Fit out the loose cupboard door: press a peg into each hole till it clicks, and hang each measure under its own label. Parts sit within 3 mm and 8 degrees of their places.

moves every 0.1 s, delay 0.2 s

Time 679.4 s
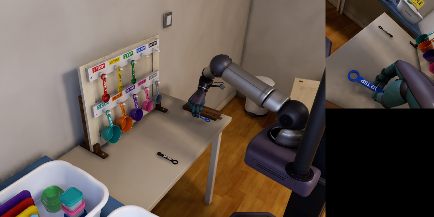C532 R554719583498600498438497421010t515532625i524557626m506557626r490540561l479539556e568625533

R493476496488521511500
R491477495488520511500
R490477494488520512500
R489477494488520512500
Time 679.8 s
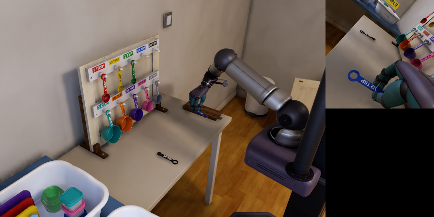C532 R552711582486598488425481437010t515532625i524557626m506557626r490541559l479540554e572619534

R489477494488520513500
R488477493488520513500
R487477493488519513500
R486476492488519513500
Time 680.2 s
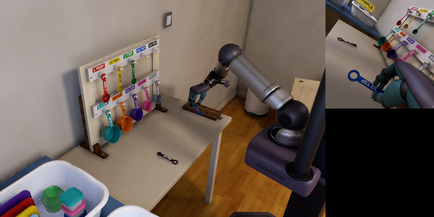C532 R547704580470593481416464458010t515532625i524557626m506557626r490541559l479540554e576614535

R485477491488518514500
R484476491488519514500
R484477491488518514500
R484476491488518514500
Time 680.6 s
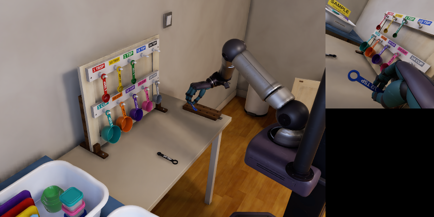C532 R542696578453585477416448481010t515532625i524557626m506557626r490541559l479540554e579608534

R484476491488518515500
R483476490487518515500e504487492
R483477490487517515500
R482477490487517515500
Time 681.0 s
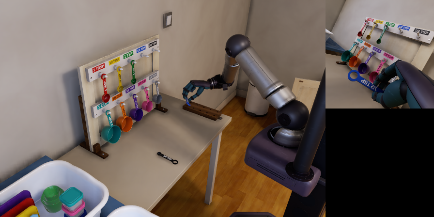C532 R536688575436573478424435505010t515532625i524557626m506557626r490541559l479540554e582603532

R482477490487517515500
R482477491487517515500
R482478491486517515500
R482478491486516515500
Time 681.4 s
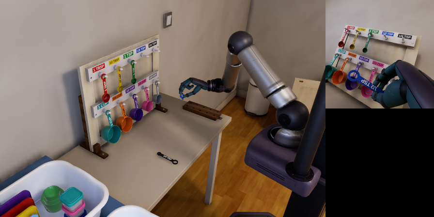C532 R530681572421559482439426528010t515532625i524557626m506557626r490541559l479540554e583599529

R482479491486516515500
R482479491486516515500
R482479491486516515500
R482480492486516515500
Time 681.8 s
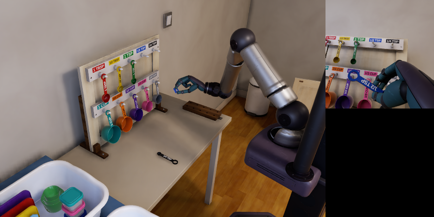C532 R523673570410543490458424549010t515532625i524557626m506557626r490541559l479540554e584595527

R482480492485516515500
R483481493485515515500
R483481494485515515500
R483482494485515515500
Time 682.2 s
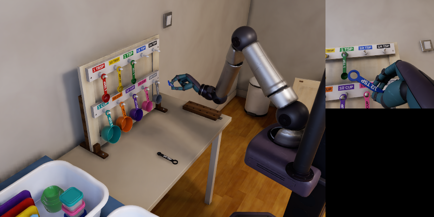C532 R517666568404527500480427566010t515532625i524557626m506557626r490541559l479540554e585593524

R483483495484515514500
R483484495484515514500
R483485496484515514500
R484485497484515514500
